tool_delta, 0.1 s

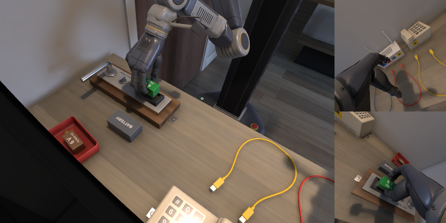R -38 433 433, 0 100 0, -59 0 -80, 26, tips 15 27 124, 24 68 125, 6 68 125, -10 42 56, -22 42 51. L 362 303 131, 0 100 0, 59 0 81, 96, tips 15 12 123, 21 -106 124, 4 -106 125, -13 -107 122, -28 -104 102. Base. Camera 1288, 3 79 61, 100 -4 0

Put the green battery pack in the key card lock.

R501499504499500499485t501512497i500494498m500493498r500500500l501499500 L500500500500500500500 B500500500
